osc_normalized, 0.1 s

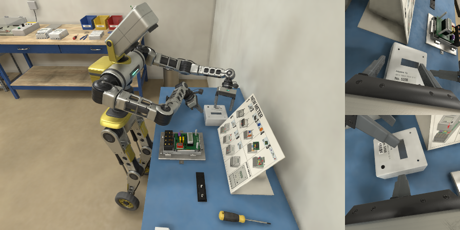R 470 126 941, 59 15 -79, 25 -97 0, 0. L 597 160 968, -2 -64 -77, -94 -25 23, 90. Base. Camera 589 -891 1737, -22 74 -64, 96 29 0

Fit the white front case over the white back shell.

[0.020, 0.005, -0.029, 0.000, 0.000, 0.000, 1.00, -0.018, -0.005, -0.038, 0.000, 0.000, 0.000, -0.64, 0.000, 0.000, 0.000]
